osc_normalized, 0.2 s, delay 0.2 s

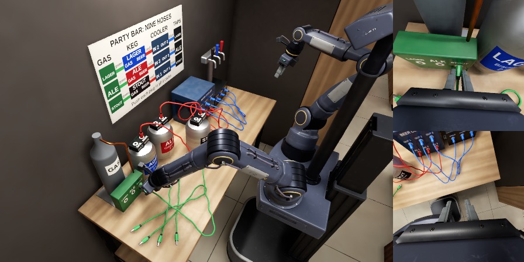R 276 -332 1163, 25 -5 -97, -21 -98 0, 31. L 614 404 848, 62 1 -78, 0 -100 -1, 14. Base. Camera 106 814 1759, 36 -64 -68, -86 -50 1

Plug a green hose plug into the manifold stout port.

[0.000, 0.000, 0.000, 0.000, 0.000, 0.000, 0.44, 0.000, 0.000, 0.000, 0.000, 0.000, 0.000, 0.49, 0.000, 0.000, 0.000]
